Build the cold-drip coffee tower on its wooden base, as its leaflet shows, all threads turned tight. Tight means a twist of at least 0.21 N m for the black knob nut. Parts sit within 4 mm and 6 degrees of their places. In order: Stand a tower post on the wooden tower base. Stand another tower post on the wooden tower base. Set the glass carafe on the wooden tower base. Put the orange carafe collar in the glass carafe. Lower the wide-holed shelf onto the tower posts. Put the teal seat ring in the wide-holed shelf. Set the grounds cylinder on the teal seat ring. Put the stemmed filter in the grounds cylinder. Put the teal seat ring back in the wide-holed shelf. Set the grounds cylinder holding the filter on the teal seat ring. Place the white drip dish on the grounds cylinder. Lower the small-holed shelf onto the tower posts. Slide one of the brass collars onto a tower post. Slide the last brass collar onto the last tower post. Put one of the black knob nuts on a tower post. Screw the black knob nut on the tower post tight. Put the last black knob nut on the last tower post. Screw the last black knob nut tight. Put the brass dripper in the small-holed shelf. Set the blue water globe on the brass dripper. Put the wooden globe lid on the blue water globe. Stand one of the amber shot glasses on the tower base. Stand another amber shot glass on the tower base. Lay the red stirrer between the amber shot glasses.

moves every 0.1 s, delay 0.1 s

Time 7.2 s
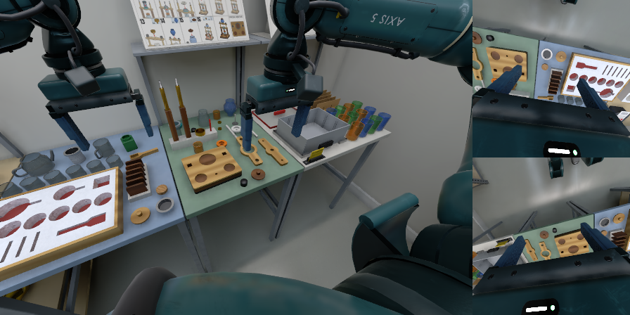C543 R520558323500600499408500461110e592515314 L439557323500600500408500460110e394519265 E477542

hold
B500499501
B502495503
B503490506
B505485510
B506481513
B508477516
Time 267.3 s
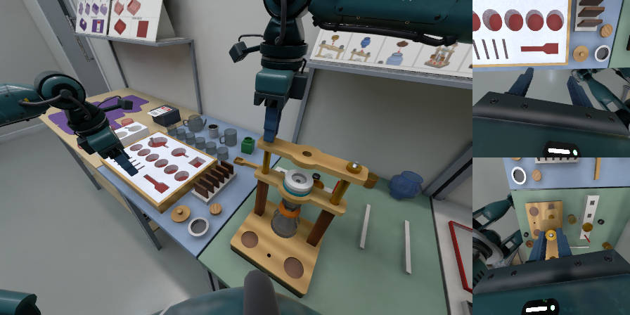C539 R518551325500600499541501591020e582504289 L426583340516598513565500424068e374533272 E506539

R500505500
R500505500
R500503499
R500500500
hold
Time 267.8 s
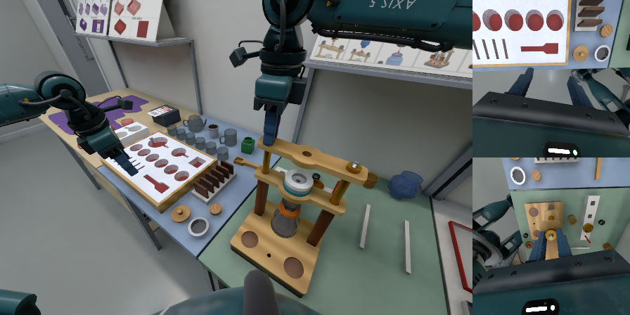C539 R518552325500600499541501591020e583505289 L426583340516598513565500424068e374533272 E506539

hold
hold
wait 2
R500500500500500500512
R500500499
hold
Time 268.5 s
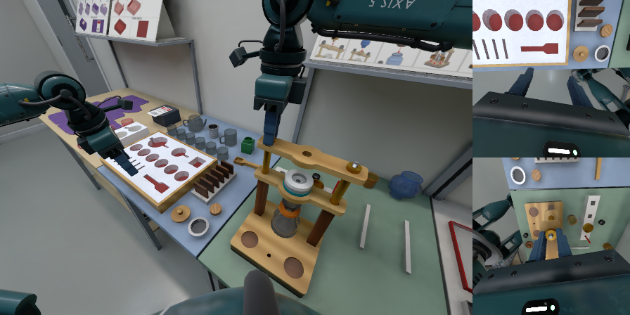C539 R518552325500600499541501591026e583505289 L426583340516598513565500424068e374533272 E506539

hold
hold
R500496500
R500489500
R503484502
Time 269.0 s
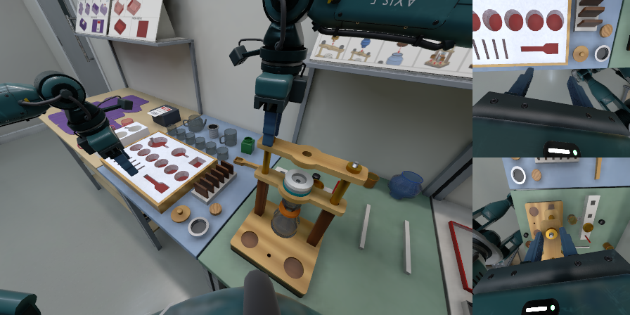C539 R518549325500600499541501591032e582504289 L426583340516598513565500424068e374533272 E506539

R508481504500502500500
R519486509500504500500
R533497514501505500500
R542509519501506500500
R546518520500508499512
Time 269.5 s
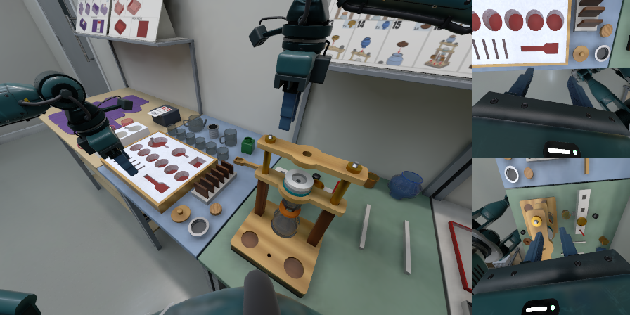C539 R533547332500600500549501587032e589505286 L426582340516598513565500424068e374533272 E506539

R542527519500509499500
R537536517500509500500
R532542515501509500500e519518497
R527547513501510500500e515518499
R521550510500511500500
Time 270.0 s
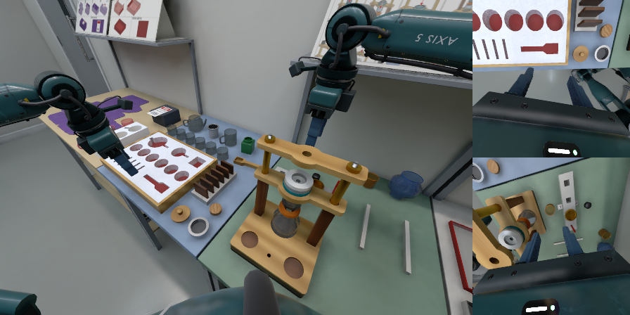C539 R550566339500600500562500578044e600515285 L426582340516598513565500424068e374533272 E506539

R517552509500512500500
R516552510501512500500
R517550513501513500500
R520548517500513500500
R522544522500514500500
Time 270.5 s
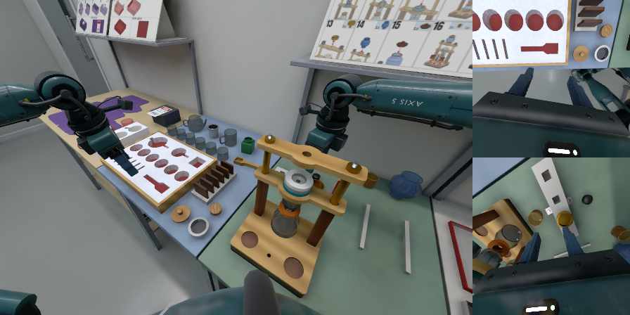C539 R560594346500600500579500562044e604528287 L426583340516598513565500424068e374533272 E506539

R525537529501514500500
R528529536501515500500
R528524538501515500500
R525522535501514499500
R519519526501511499500
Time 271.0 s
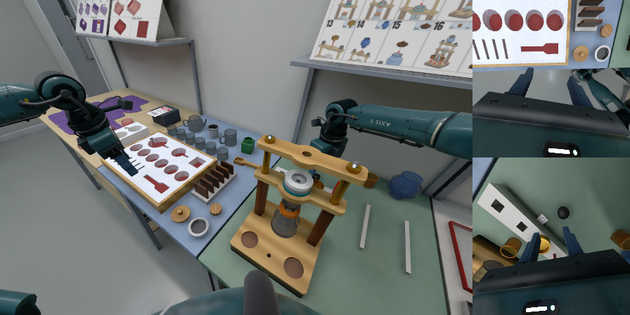C539 R574610363500600500593500538044e595539294 L426583340516598513565500424068e374533272 E506539

R510514515501508500500
R504508507501504500500
R501504503
hold
R500500500500500500500
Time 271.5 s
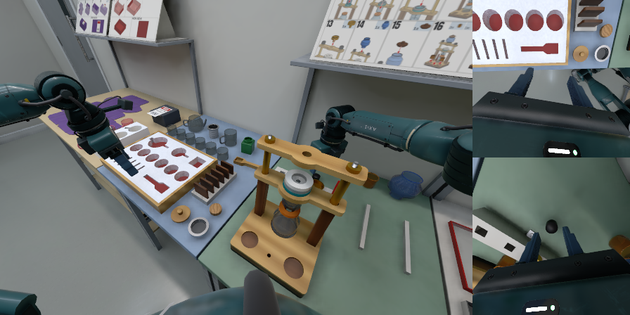C539 R577615368500600500595500531044e591543296 L426583340516598513565500424068e374533272 E506539

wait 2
R500505500499501501500
R500511500
R500518499499501500500
R500521500
R500519500499500500500
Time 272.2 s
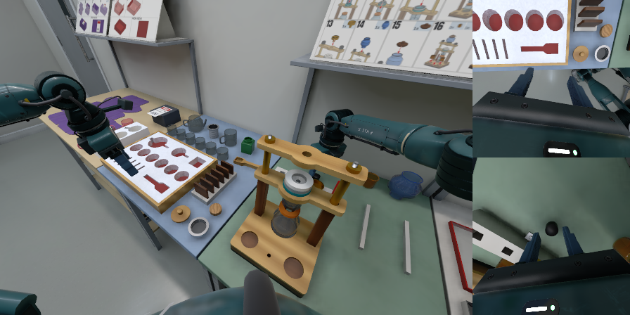C539 R577621368499600499596501529044e589547297 L426583340516598513565500424068e374533272 E506539

R500513500
hold
R500501500
R500500500500500500473
hold
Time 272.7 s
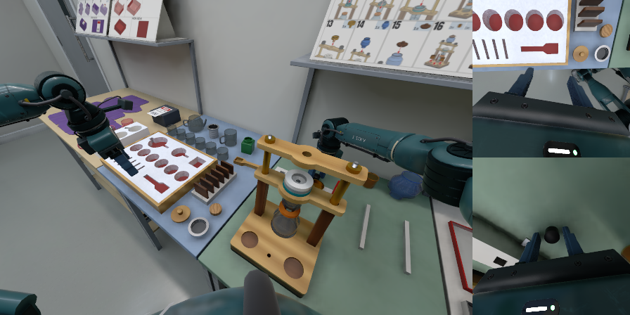C539 R577625368499600498596501530044e588550297 L426583340516598513565500424068e374533272 E506539

R500500500
hold
hold
hold
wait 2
R500494500
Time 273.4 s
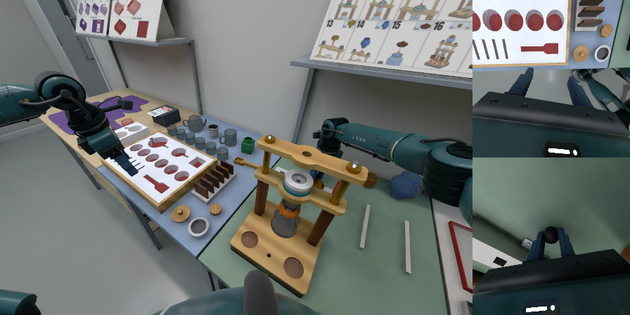C539 R577625367499600498596501530027e588550297 L426583340516598513565500424068e374533272 E506539

R500485500501499500500
R500473497501495500500
R498464493500491500500e514474494 Le500501500
R496461484499489500500
R493466473499488500500
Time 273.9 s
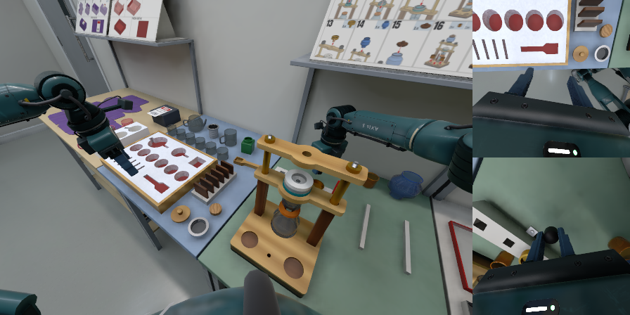C539 R576610364500600499592501540027e595539294 L426583340516598513565500424068e374533272 E506539

R489475463500487500500
R486482457500487500500
R483477458499487500500
R480468463499486500500
R479460471500486500500
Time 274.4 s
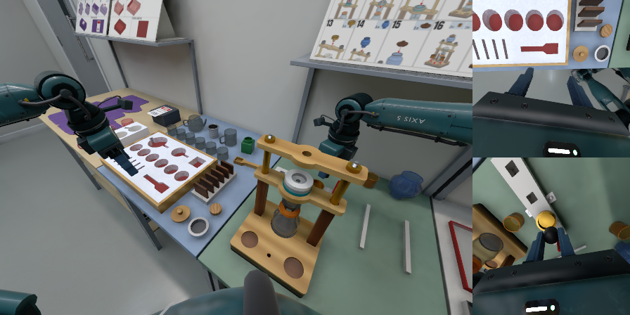C539 R568596344500600500579500562027e609528283 L426582340516598513565500424068e374533272 E506539

R480456477500486500500
R481453482499486500500e498477494
R481451484499486500500e495476495
R482451482499486500500
R483453479500486500500
